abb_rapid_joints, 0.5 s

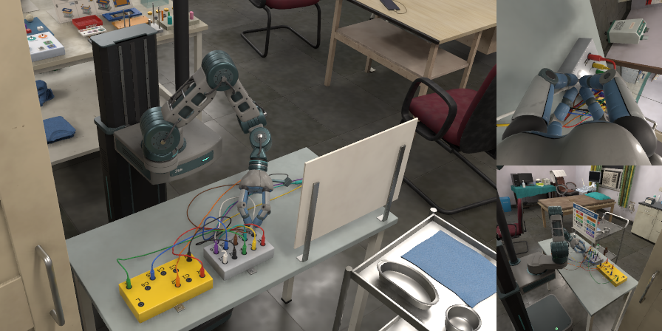R joints 35 -101 37 123 55 29 132, 519 23 66, 54 -54 -64, -18 -82 54, 12, tips 0 -17 156, 14 0 155, 0 14 155, -18 0 156. Torso joints 580. Base. Camera 1520 -892 1289, -60 53 -60, 63 77 5
MoveAbsJ [34.9,-101.1,36.8,122.5,54.8,28.8,131.6], vmax, fine, tool0;
g_MoveTo 12.0;
Set_thumb [0.0,-17.3,156.4];
Set_index [13.9,0.0,154.7];
Set_middle [0.0,13.7,154.7];
Set_ring [-17.8,0.0,156.4];
Set_torso [579.8];
Set_base [0.0,0.0,0.0];

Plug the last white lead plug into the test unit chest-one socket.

MoveAbsJ [35.0,-101.2,37.1,122.5,54.6,28.5,131.8], vmax, fine, tool0;
g_MoveTo 14.4;
Set_thumb [0.0,-17.8,156.1];
Set_index [17.5,0.0,155.7];
Set_middle [0.0,17.3,155.7];
Set_ring [-17.5,0.0,155.8];
